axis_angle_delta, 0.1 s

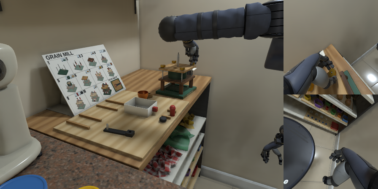R 96 -291 487, -37 0 -93, 93 0 -37, 60, tips 15 9 125, 21 84 126, 4 85 125, -12 85 122, -28 87 109. L 529 -14 1069, 0 1 -100, -26 96 1, 26, tips 16 -26 124, 24 -66 125, 6 -68 125, -10 -41 59, -21 -40 54. Camera -156 956 1308, 71 -61 -35, -65 -76 -1

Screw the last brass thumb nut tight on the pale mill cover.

right position: 0.0 0.0 0.0; gripper: 6.0; thumb: 0.0 0.0 0.0; index: 0.0 -0.1 0.0; middle: 0.0 -0.1 0.0; ring: 0.0 0.0 0.0; little: 0.0 0.0 0.0
left position: 0.0 0.1 0.0; rotation: 0.00 0.00 1.00 19.4; gripper: 2.6; thumb: 0.0 0.0 0.0; index: 0.0 -0.1 0.0; middle: 0.0 0.0 0.0; ring: 0.0 0.0 0.2; little: 0.0 0.0 0.2
